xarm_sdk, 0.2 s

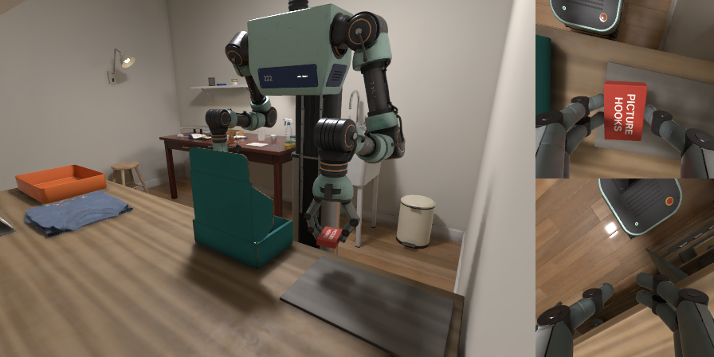R 207 -250 900, 0 0 -100, 50 86 0, 26, tips 0 -22 145, 12 21 147, -12 21 147. L 392 300 902, 0 0 -100, -15 99 0, 39, tips 0 28 145, 12 -29 146, -12 -28 147. Base. Camera 969 553 1230, -76 -58 -29, -60 80 -2
right.set_servo_cartesian([207.1, -249.9, 899.8, -179.9, 0.0, 149.8])
right.set_gripper_position(173)
right.move_thumb(0.0, -21.9, 145.4)
right.move_index(11.5, 20.9, 146.9)
right.move_middle(-11.5, 20.8, 147.0)
left.set_servo_cartesian([392.0, 300.1, 902.4, 179.8, 0.2, -171.1])
left.set_gripper_position(266)
left.move_thumb(0.0, 28.1, 145.0)
left.move_index(11.5, -28.6, 146.3)
left.move_middle(-11.5, -28.4, 146.5)
base.move(0.0, 0.0, 0.0)

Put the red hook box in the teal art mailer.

right.set_servo_cartesian([207.1, -249.8, 899.8, -179.9, 0.0, 149.8])
right.set_gripper_position(174)
right.move_thumb(0.0, -22.5, 146.2)
right.move_index(11.5, 21.0, 146.9)
right.move_middle(-11.5, 20.9, 147.0)
left.set_servo_cartesian([401.5, 255.4, 909.1, 179.8, 0.1, -171.2])
left.set_gripper_position(167)
left.move_thumb(0.0, 14.7, 141.6)
left.move_index(11.5, -17.8, 144.0)
left.move_middle(-11.5, -16.7, 144.0)
base.move(0.0, -0.1, 0.0)
